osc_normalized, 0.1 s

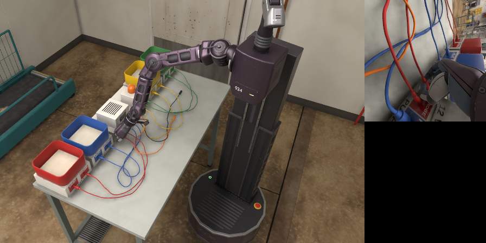R 392 -523 28, -8 -59 -80, 95 20 -25, 2, tips 16 28 90, 16 48 92, 5 38 53, -8 37 47, -18 35 43. Base. Camera 1134 376 1262, -59 -40 -70, -59 80 4

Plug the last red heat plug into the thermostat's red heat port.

[0.000, 0.000, 0.000, -0.007, 0.000, 0.001, 1.00, 0.000, 0.000, 0.000, 0.000, 0.000, 0.000, 0.000, 0.000, 0.000, 0.000, 0.000, 0.000, 0.000, 0.000, 0.000, 0.000, 0.000, 0.000]
